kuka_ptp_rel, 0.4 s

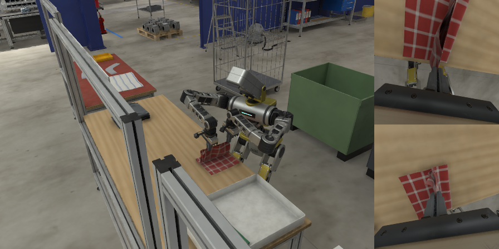R joints 114 21 -107 98 -66 92 90, 395 -87 926, -12 -19 -97, -31 -93 22, 3. L joints 91 13 -77 123 -83 90 -88, 251 -40 926, -5 -18 -98, -32 -93 19, 2. Torso joints 314. Base. Camera 1537 844 1977, -62 -60 -51, -67 74 -6

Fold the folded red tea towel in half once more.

R: PTP_REL {A1 1.86, A2 8.26, A3 1.94, A4 6.19, A5 0.16, A6 -2.28, A7 -0.62}
R: GRIP(0.0)
L: PTP_REL {A1 3.52, A2 -6.54, A3 0.50, A4 -4.77, A5 2.53, A6 2.81, A7 2.06}
L: GRIP(4.9)
